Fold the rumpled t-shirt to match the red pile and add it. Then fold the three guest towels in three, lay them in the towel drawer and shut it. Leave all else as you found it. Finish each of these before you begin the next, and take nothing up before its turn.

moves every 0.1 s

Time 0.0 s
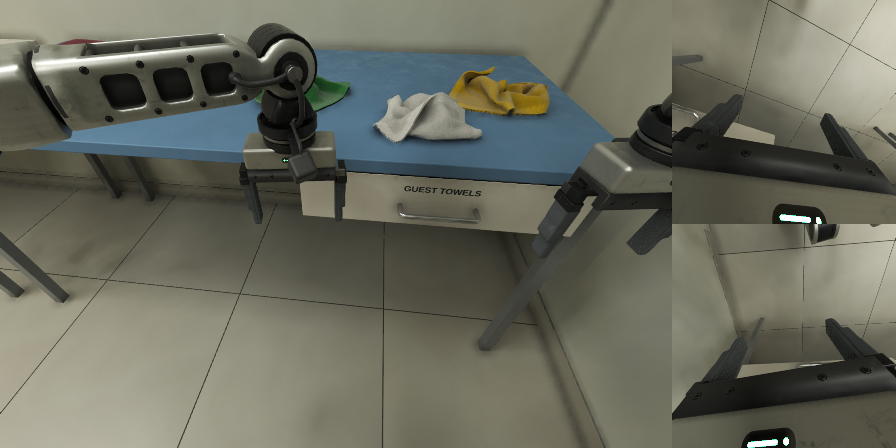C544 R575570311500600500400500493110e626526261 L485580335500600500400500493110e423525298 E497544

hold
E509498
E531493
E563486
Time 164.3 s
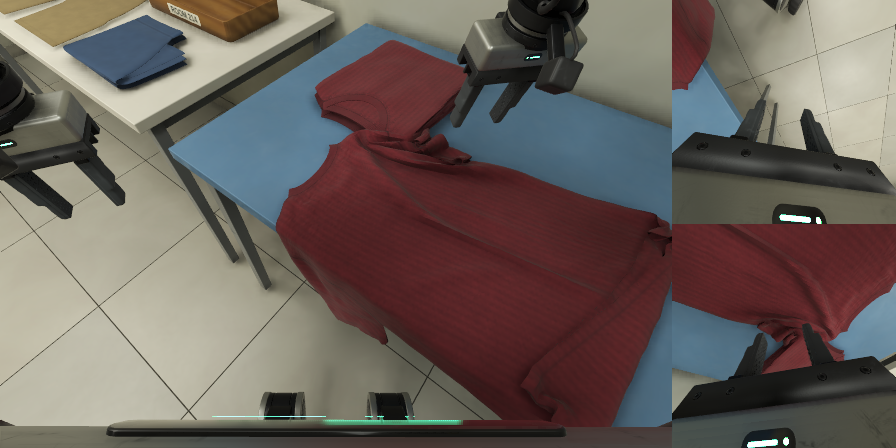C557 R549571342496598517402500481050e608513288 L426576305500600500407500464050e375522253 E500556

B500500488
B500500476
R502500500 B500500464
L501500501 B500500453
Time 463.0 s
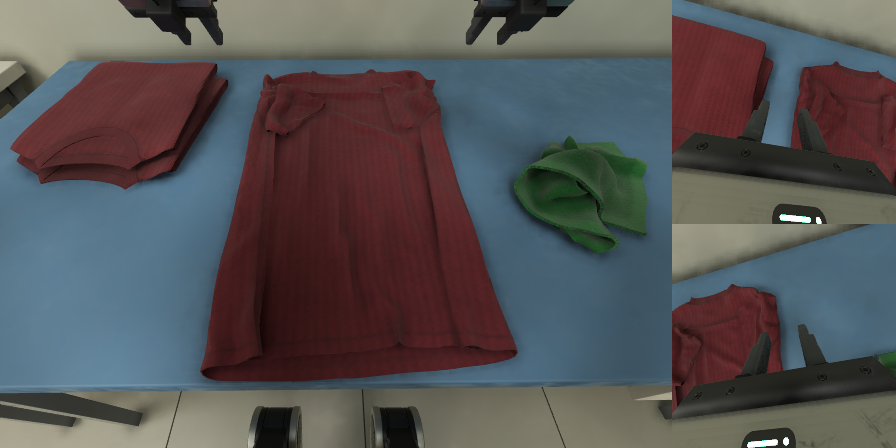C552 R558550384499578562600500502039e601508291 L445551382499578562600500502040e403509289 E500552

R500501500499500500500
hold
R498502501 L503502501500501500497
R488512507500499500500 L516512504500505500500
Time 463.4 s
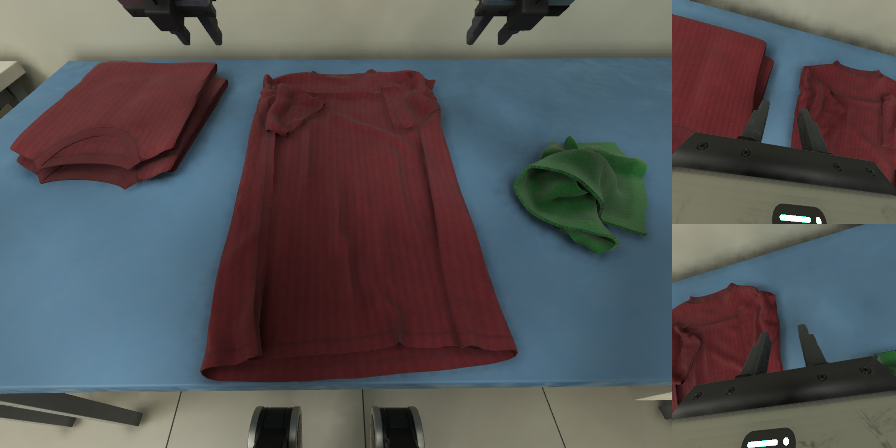C553 R558551384499579562600500502039e600508291 L446551382500579562600500501039e403509289 E500552

R478522513501498500497 L529522508501509500497
R474527515501497500500e481508515 L534527509501511500500e516509513
R474527514501497500500e480510515 L535526508501511500500
R474526514502497500500e479512515 L535526508501511500500
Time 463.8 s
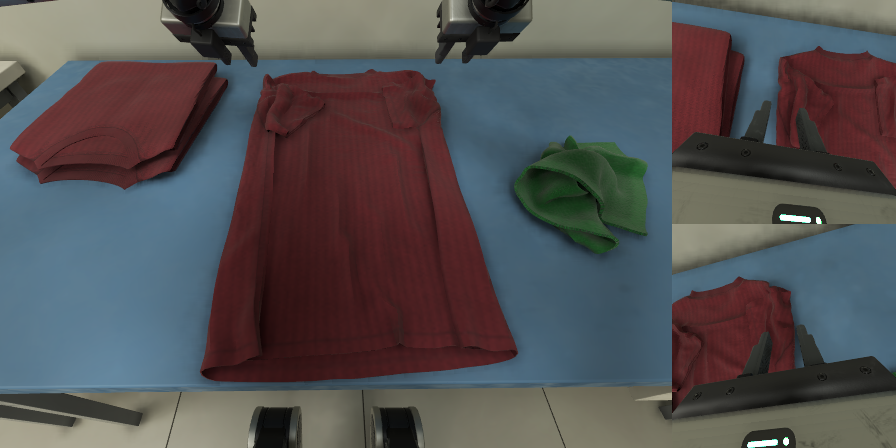C553 R547562389497578562600500506036e592512298 L460562385509578562599500486036e410513295 E500552

R474526515502497501500 L535527508501512499496
R474526515501497501500 L535526508502512499500
R475526514501497500497 L533525507502510500500
R484525509 L522525505501506500500
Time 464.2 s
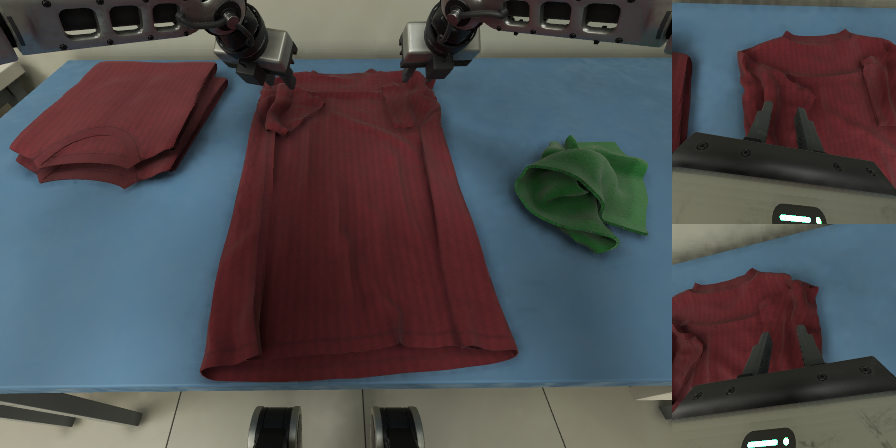C553 R536573396494577563599500510035e581519304 L475573389520577561595500469032e419520301 E500552

R493523504 L510523503
R497522503 L504522503
R498521503 L504521503
R499516501 L503516501
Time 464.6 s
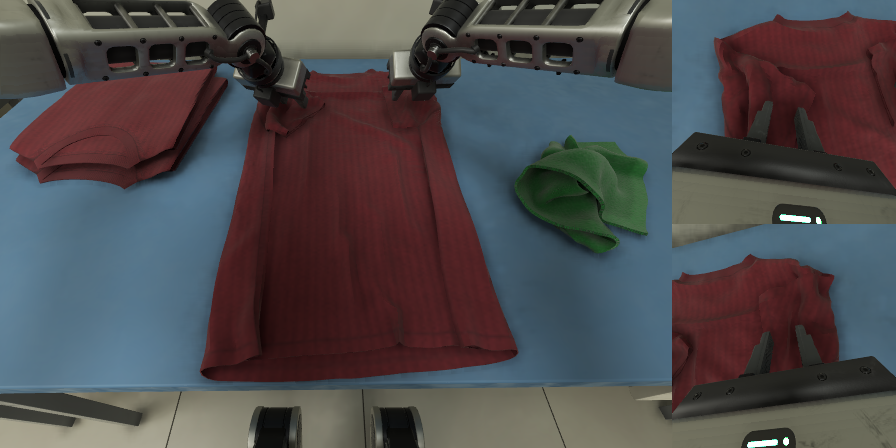C553 R533584397493577564599500510033e578524305 L478584391521577561594500467032e423526302 E500552

R500509500 L501509500
R500505500 L499506500
R500506500 L499506500
L500504500
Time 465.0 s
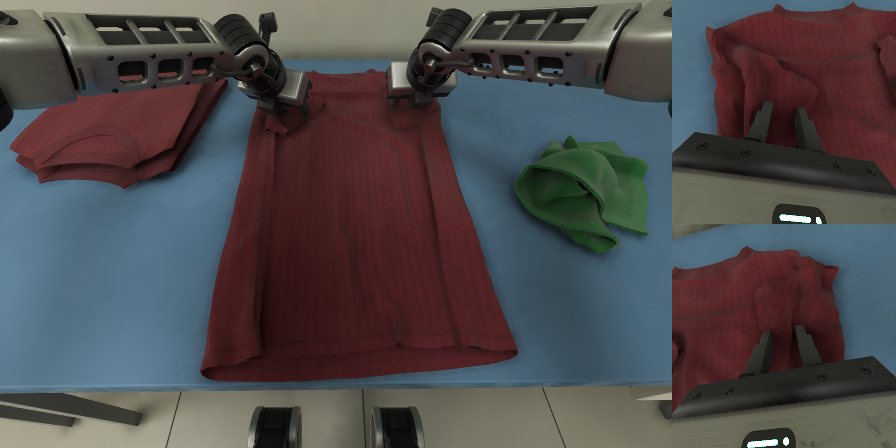C553 R533587397493577564599500510033e577526306 L479587391521577561594500467032e423528303 E500552

L500502500
hold
R500501500500500500494 L500502500500500500493
hold
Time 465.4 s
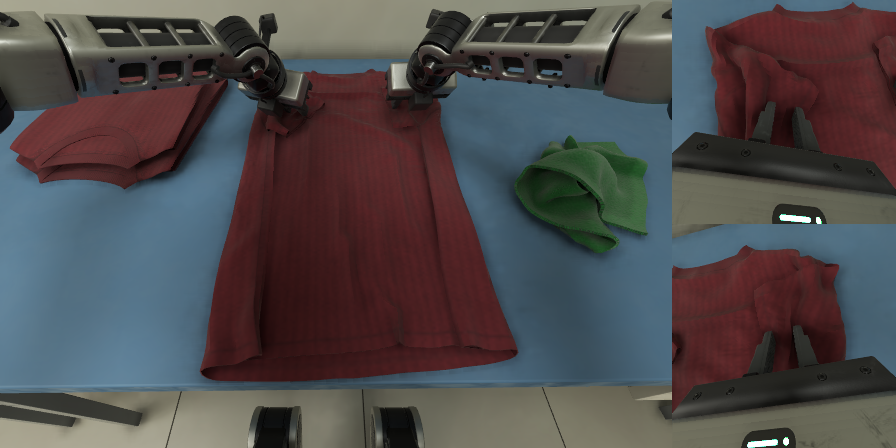C553 R533587397493577564599500510027e577526306 L479587391521576561594500467025e423528303 E500552

hold
hold
R500501500500500500493 L499501500499500500494
hold
hold
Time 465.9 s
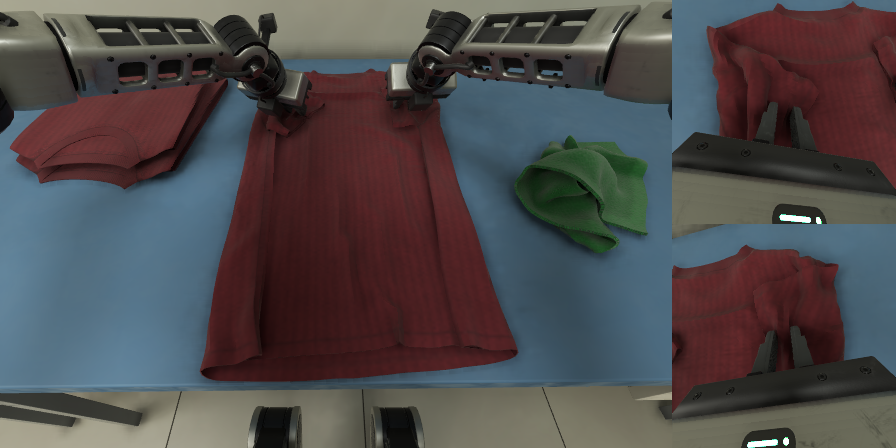C553 R533587397493576564599500510020e578526306 L479587391521577561594500467020e423528303 E500552

hold
R500500501500500500494 L500501500500500500494
hold
hold
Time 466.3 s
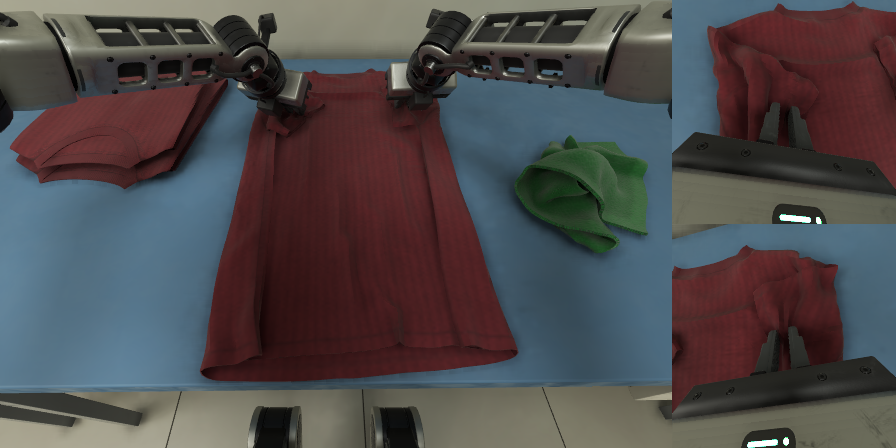C553 R533587397493576564599500510015e578526306 L479587391521576561594500467014e423528303 E500552

R500501500
R500501500500500500494 L500501500500500500495
hold
hold
hold
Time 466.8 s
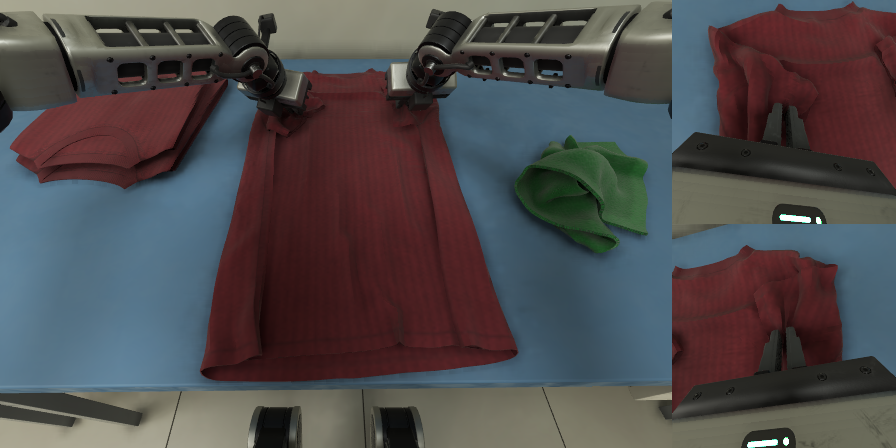C553 R533587397493576564599500510009e578526306 L479587391521576561594500467008e423528303 E500552

R500500500500500500497 L500500501499500500497
hold
R501499501 L501499500
hold
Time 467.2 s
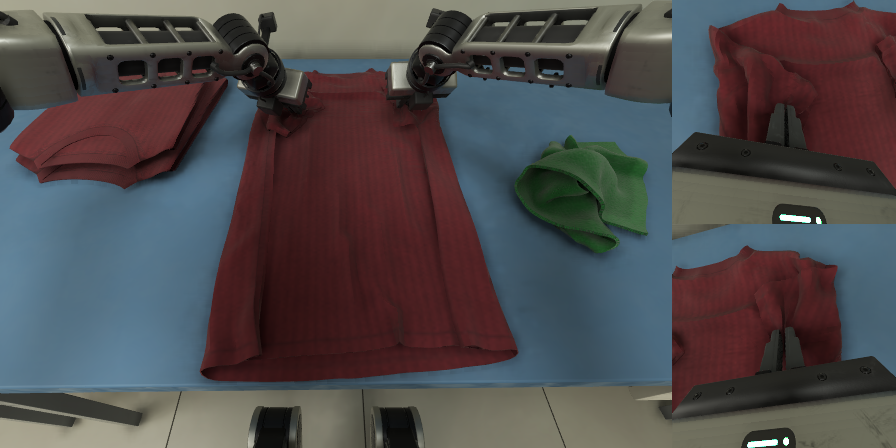C553 R533587397493576564599500510006e578526305 L479587391521577560594499467002e423528303 E500552

R500499500 L500499500
hold
R500499500
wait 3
R497495500500499500500 L501494501500499500500
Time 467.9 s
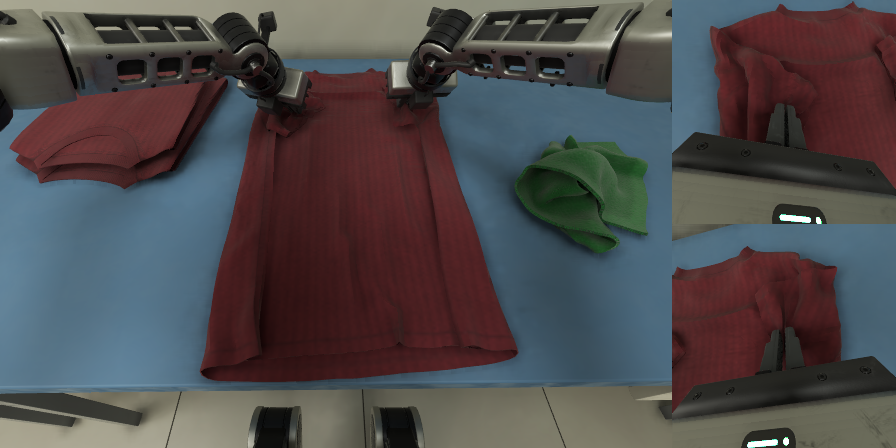C553 R533586397493576564599500510006e578526305 L479587391521577560594499467002e423528303 E500552

R494490500500497500500 L503489502500498501500
R492487500500496500500 L504487502501498501500
R493488500500497500500 L504488501501498500500
R495492500 L502493500
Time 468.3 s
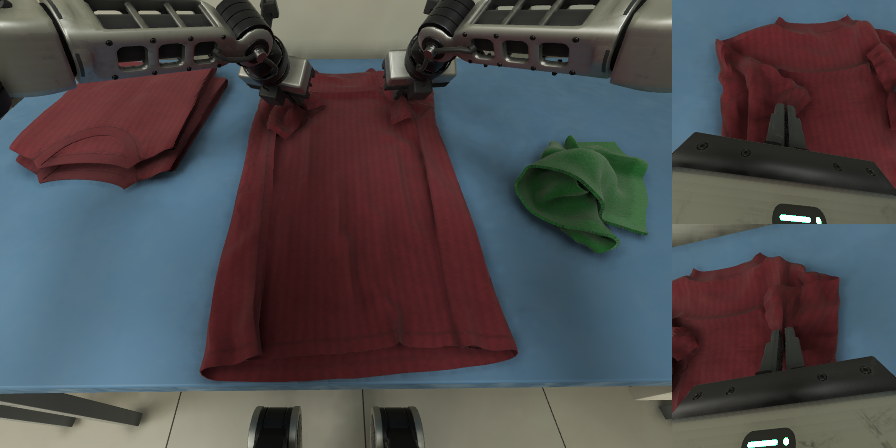C553 R530581397490576564599500515006e578524305 L480581391519576562595500470002e424525303 E500552

hold
hold
hold
hold
hold
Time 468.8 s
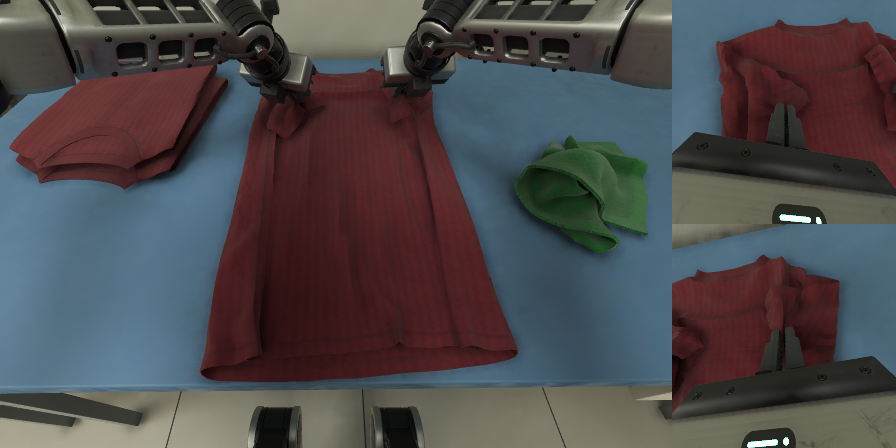C553 R530581397490576564599500515006e577524305 L480581391519576562596500470002e425525303 E500552

R495497500500498500500
R489493500500496500500
R487490500500496500500
R488491500500497500500
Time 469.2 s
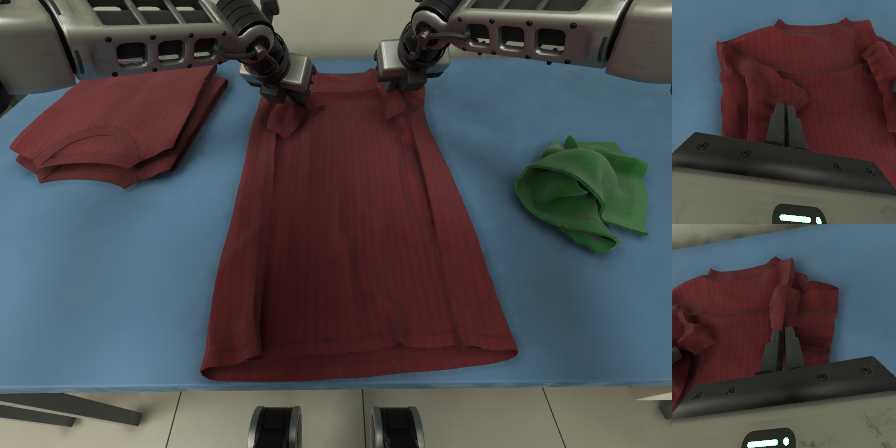C553 R526578397487576563598500520006e576523306 L480581391519576562596500470002e425525303 E500552

R493495500
hold
hold
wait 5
R504504500 L504497503500497500500
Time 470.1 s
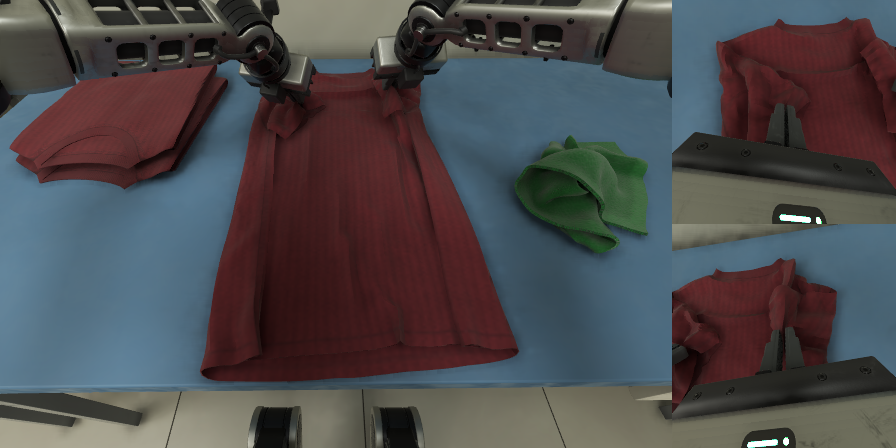C553 R524577397487576563598500520006e575523306 L480581391519576562596500470002e425525303 E500552

R509508500 L509493505500494500500
R511511500 L511491506500493500500
R510511500 L510492506500493500500
R508510500 L512497506500493500500
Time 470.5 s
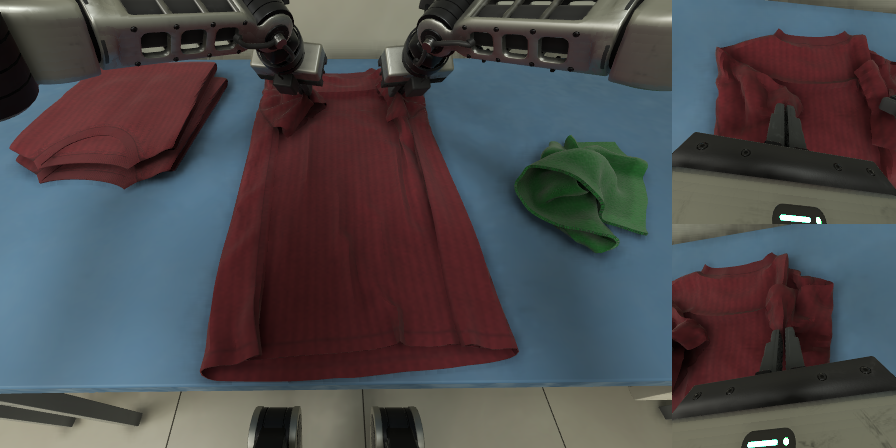C553 R529581397487576563598500520006e578525305 L484578394513577563598500480002e431524305 E500552

R507509500 L513502506500493500500
R507509500 L513504506500493500500
R506508500e502499499 L513504507500494500500
R504505500e500500501 L513506506500495500500
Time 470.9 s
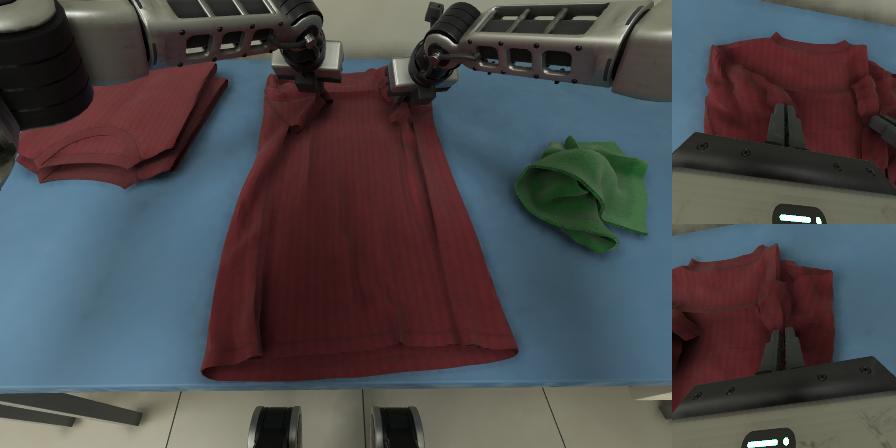C553 R532585397487576563598500520006e579526305 L490579397506577564599500490002e442526306 E500552

L512509505500495500500
L511510506500495500500
L511509505500496500500
L507506503
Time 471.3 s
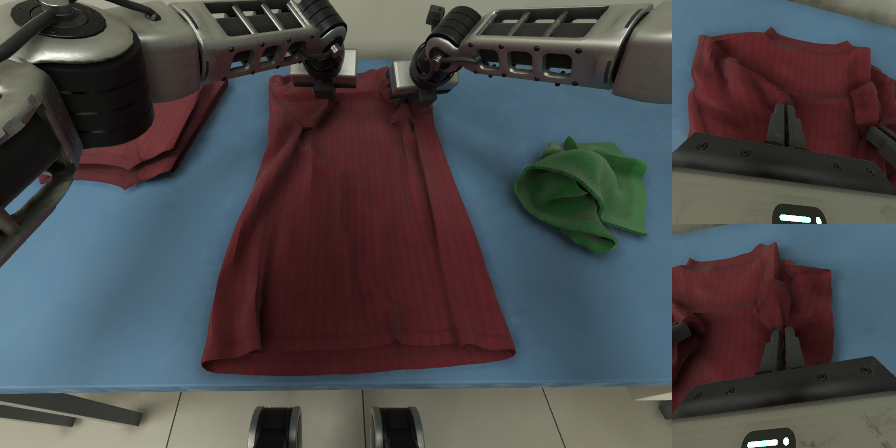C553 R532586397487576563598500520006e579526305 L495583399502577564600500497002e453530306 E500552

L502502501501499500500
hold
hold
hold
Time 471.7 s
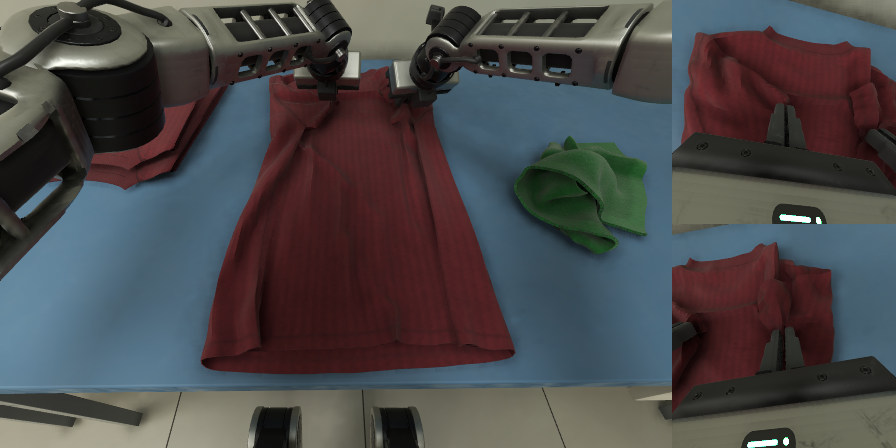C553 R532586397487576563598500520006e579526305 L495584400501576565600500498002e454530306 E500552

R502504500
R504506500500500500503
R504505500
R502503500499500500510
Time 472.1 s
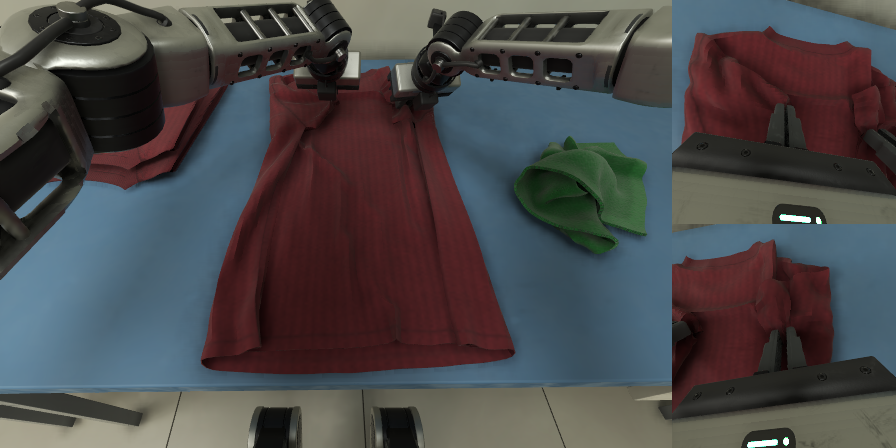C553 R533587397487576563598500520019e580527305 L495584400501576565600500498002e454530306 E500552

R501502500
R500501500500500500509
hold
R500500500500500500510
